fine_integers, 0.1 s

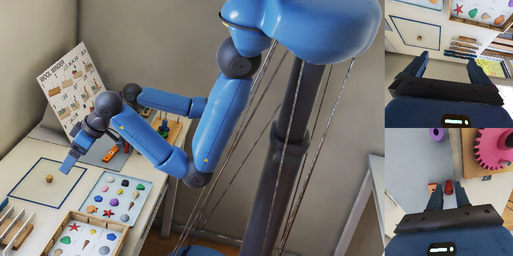R 448 -163 41, 0 0 -100, -100 0 0, 31. L 482 285 248, 43 0 -90, 0 100 0, 94. Base. Camera 31 1371 1071, 10 -86 -50, -97 -20 15
44815,-16286,4075,22187,-22206,-17,3121,48223,28511,24759,22,27019,5,9400,0,0,0

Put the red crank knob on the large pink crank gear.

44820,-16278,4146,22196,-22215,116,21,48208,28518,24776,22,27017,6,9400,-6,8,3
